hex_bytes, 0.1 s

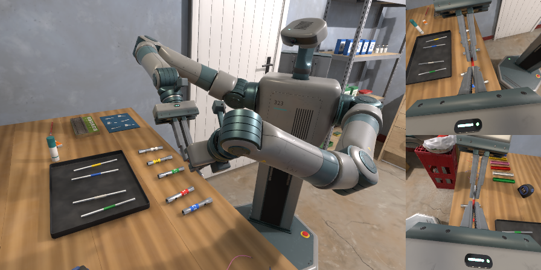R -25 362 612, 32 70 -64, -89 0 -45, 7. L -4 369 570, -32 71 63, 89 0 45, 7. Camera 509, 2 43 90, 100 -4 0

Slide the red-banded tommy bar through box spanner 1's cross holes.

7F88027FD7F17F37F3C3D800800800800800800FF0
